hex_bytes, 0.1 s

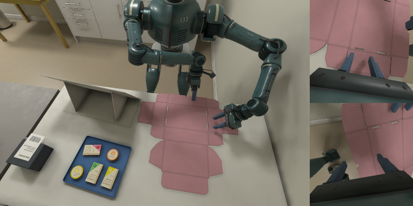R 217 691 518, 4 94 -33, -17 -31 -93, 90. L 310 699 336, -50 86 9, 18 1 98, 44. Base. Camera 738, -1 83 55, 100 1 0

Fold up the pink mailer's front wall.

7E783E84280480D7D82DE7D57CA85081D8007CF996800800800
